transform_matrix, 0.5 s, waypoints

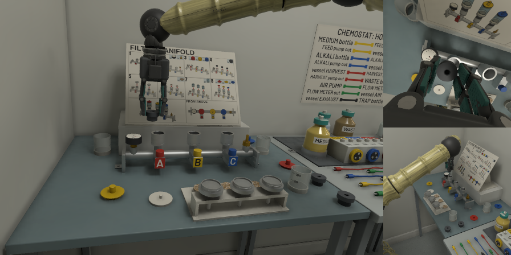R 876 -4 193, 1 0 -100, -35 -94 0, 39. Camera 215 298 362, 79 -54 -29, -54 -84 8
matrix: 0.937 -0.349 0.015 0.876 -0.350 -0.937 -0.001 -0.004 0.014 -0.005 -1.000 0.193; gripper: 0.039

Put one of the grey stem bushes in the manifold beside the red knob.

matrix: 0.937 -0.349 0.004 0.867 -0.349 -0.937 -0.002 -0.022 0.005 0.000 -1.000 0.168; gripper: 0.035
